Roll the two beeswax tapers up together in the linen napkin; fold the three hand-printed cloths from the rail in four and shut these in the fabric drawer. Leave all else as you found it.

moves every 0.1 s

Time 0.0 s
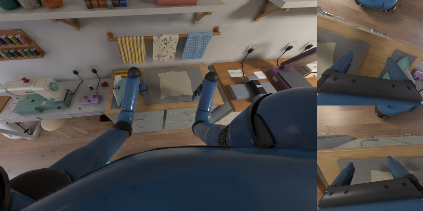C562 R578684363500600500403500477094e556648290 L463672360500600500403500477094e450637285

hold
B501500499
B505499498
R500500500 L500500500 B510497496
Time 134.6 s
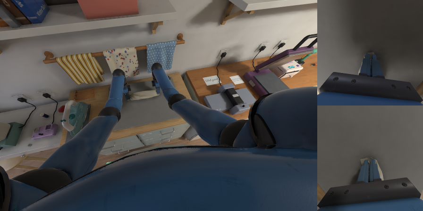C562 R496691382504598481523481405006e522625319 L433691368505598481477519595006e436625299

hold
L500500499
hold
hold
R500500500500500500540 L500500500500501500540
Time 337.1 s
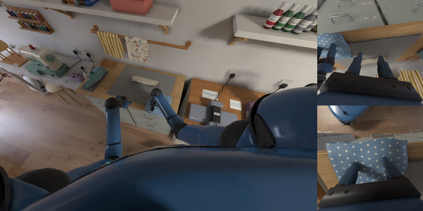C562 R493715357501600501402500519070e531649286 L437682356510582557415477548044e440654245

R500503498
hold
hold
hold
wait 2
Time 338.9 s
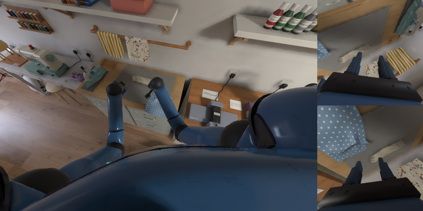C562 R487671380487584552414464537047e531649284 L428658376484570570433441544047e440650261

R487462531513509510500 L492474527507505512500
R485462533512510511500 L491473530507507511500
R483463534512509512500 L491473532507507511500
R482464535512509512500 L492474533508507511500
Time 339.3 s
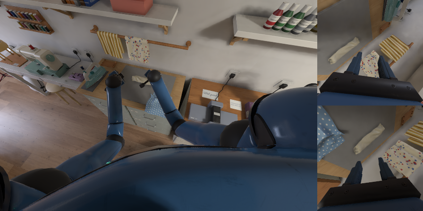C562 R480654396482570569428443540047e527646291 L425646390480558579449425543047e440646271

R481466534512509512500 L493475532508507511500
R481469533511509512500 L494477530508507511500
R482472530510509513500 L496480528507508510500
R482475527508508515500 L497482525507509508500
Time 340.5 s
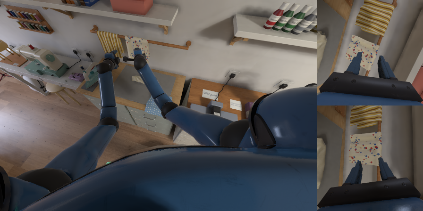C562 R458628428478532592491405531047e513630309 L421627420501531595492405531047e433634289

R497498503 L500498503
hold
hold
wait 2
R500500500500501500500 B500501500
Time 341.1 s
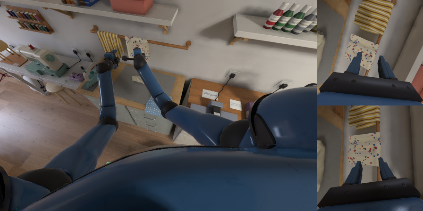C562 R457628429478531592493405531047e512630309 L421627420502530595493405530047e432634289

B501505497
B504512491
B507521484
R497500500 B509530478
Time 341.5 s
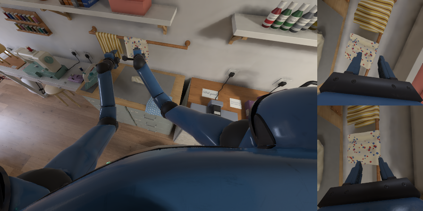C562 R457628429479531593493405531047e510629310 L421627421502530595493405530047e430634290

B511539473
B514546467
L497500500500500500500 B517551463
B518555459
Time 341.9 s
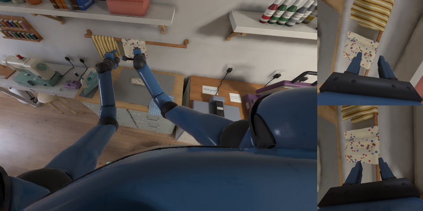C562 R457628429479531593493405531047e512629310 L421627421502530595493405530047e432634290

B519559456
B520561454
B521563453
B521564453
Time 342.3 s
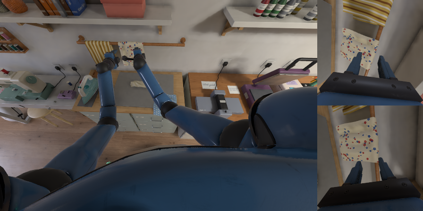C562 R457628429479531593493405531047e512629310 L421627421502530595493405530047e432634289

B521563454
B520560455
B519556458
B517552461
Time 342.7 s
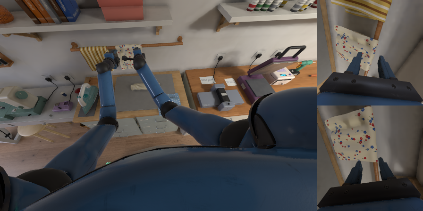C562 R457628429479531593493405531047e511629310 L422627421502530595493405530047e431634291

B514546466
B512539471
B510532476
B507524482
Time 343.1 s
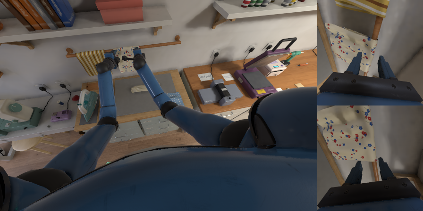C562 R457628428479532593493405531047e513629309 L422627421502530595493405530047e433634289

B504515489
B502506496
hold
hold
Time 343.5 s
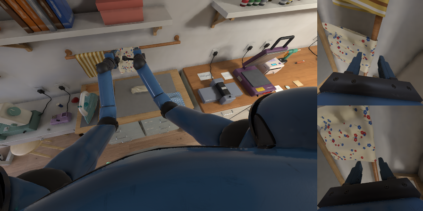C562 R457628428479532593493405531047e513629309 L422627420502530595493405530047e433634289

hold
hold
hold
hold
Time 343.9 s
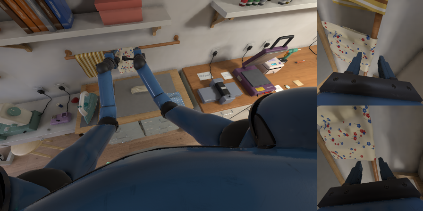C562 R457628428479531593493405531047e512629309 L421627421502530595493405530047e432634289

hold
hold
hold
R500500504 L500500504
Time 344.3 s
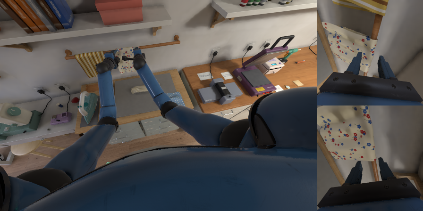C562 R457628428479532593493405531047e512629309 L421627420502530595493405530047e432634289

R498501509 L498502508
R496502514 L496503513
R495503518 L495504518
R495503519 L495504519
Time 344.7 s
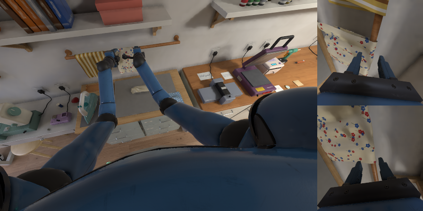C562 R456629433479531593493405531047e510625314 L420628425502530595493405530047e431630294

R496503518 L496504518
R497501513 L497502513
R498500507 L499501507
R500499503501499500500 L500500502
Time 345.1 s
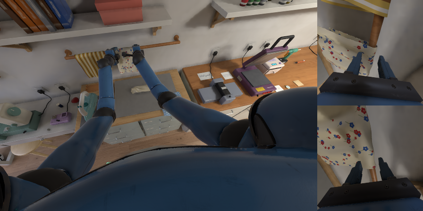C562 R454630440479531593493405531047e508618318 L419630432502530595493405530047e430625298

hold
R500499499
hold
hold
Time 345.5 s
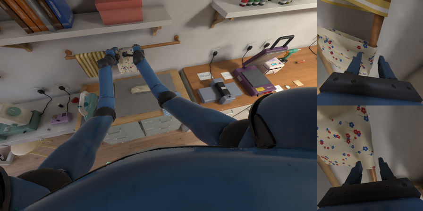C562 R454630441478531593493405530047e509619319 L419630433502530595493405530047e430625299

R499501502 L499500502
R498502504 L498501505
R498502507500501500500 L497502507
R498503509 L497503508500501500500
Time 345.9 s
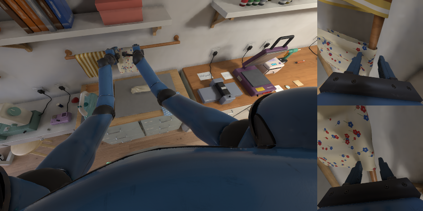C562 R453631443479531593493405530047e508616320 L418631435502530595493405530047e430623300

R497503510 L497504510
R497503510 L497503510
R497502507 L499502507
R499501503 L499501504
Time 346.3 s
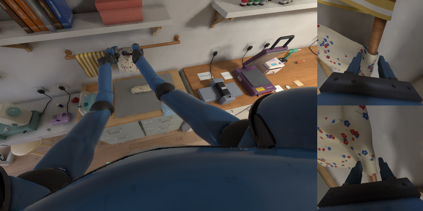C562 R452632447479531593493405530047e506609324 L417632439503530595493405530047e429618304

hold
R500499500
hold
hold
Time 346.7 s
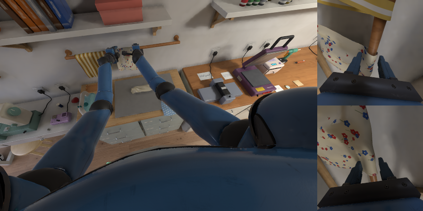C562 R452632447479531593493405530047e506608325 L416632439503530595493405530047e429617305

hold
hold
hold
hold
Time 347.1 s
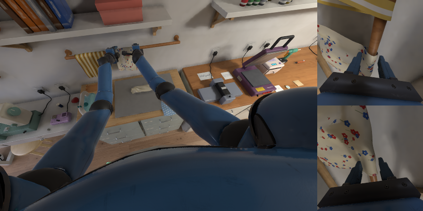C562 R452632447479531593493405530047e506608325 L416632439503530595493405530047e429617304

hold
hold
hold
hold
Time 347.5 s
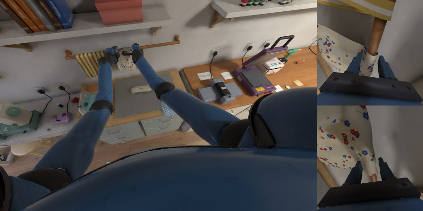C562 R452632447479531593493405530047e506608325 L416632439503530595493405530047e429617304

hold
hold
hold
hold
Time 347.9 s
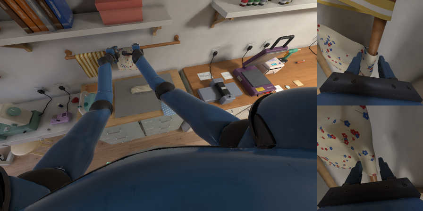C562 R452632447479531593493405530047e506608325 L416632439503530595493405530047e429617304

hold
hold
hold
hold
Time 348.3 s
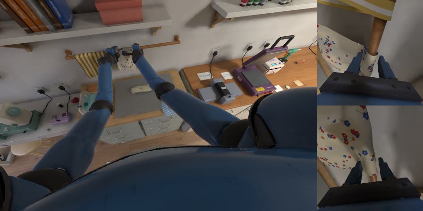C562 R452632447479531593493405530047e506608325 L416632439503530595493405530047e429617304

hold
hold
hold
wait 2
R500500499500500500497 L500500500500500500497
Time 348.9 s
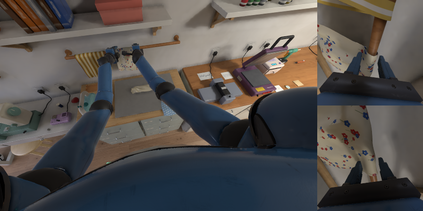C562 R452632447479531593493405530047e506608325 L416632439503530595493405530047e429617304

hold
hold
R500499500500500500497 L501499499500500500497
hold
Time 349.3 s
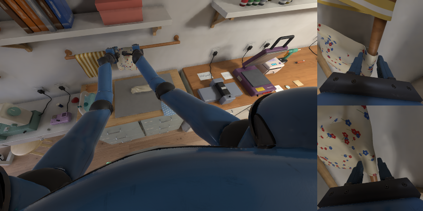C562 R452632447479531593493405530042e506608324 L417632439503530595493405530041e429617304

R500499500500500501497 L500500499500500500497
hold
R500499499500500500497 L500499500500500500497
hold
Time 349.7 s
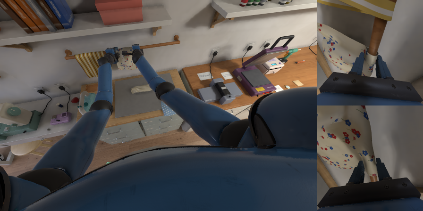C562 R452632447479531593494405530036e506608325 L416632439503530595493405530035e429617304

R500500500500500500497 L500499500500500500497
hold
R501499500500500500497 L500500499500500500497
hold
